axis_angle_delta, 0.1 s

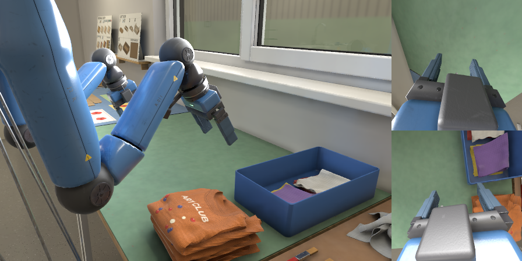R 485 -124 958, 51 -1 -86, -1 -100 1, 94. L 439 294 907, 44 0 -90, -90 1 -44, 69. Base. Camera 38 -713 1209, 52 80 -32, 84 -54 0

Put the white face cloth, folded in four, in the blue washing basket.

right position: -2.1 3.9 -0.2; rotation: 0.18 -0.95 0.27 1.9
left position: -0.9 0.5 0.9; rotation: -0.16 -0.99 0.00 2.1; gripper: 7.5
base: 0.0 0.0 0.0
